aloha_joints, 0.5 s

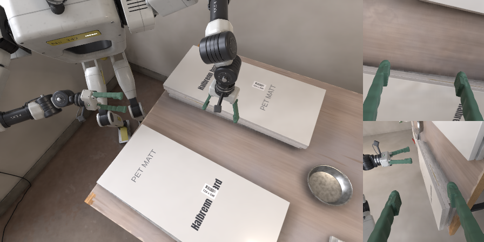R joints 99 33 -109 136 23 -31 -43, 404 104 166, 31 94 -15, -4 -14 -99, 90. L joints -11 133 38 91 -72 27 79, 597 498 184, 1 0 -100, -71 -70 0, 124. Torso joints 301. Camera 1017 261 926, -50 8 -86, 27 96 -6
[-0.200, 2.314, 0.665, 1.581, -1.254, 0.470, 1.387, 1.00, 1.720, 0.569, -1.909, 2.375, 0.400, -0.534, -0.742, 0.73, 0.301]

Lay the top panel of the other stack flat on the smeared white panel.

[-0.188, 2.341, 0.667, 1.551, -1.272, 0.501, 1.374, 1.00, 1.720, 0.569, -1.909, 2.375, 0.399, -0.535, -0.742, 0.73, 0.301]
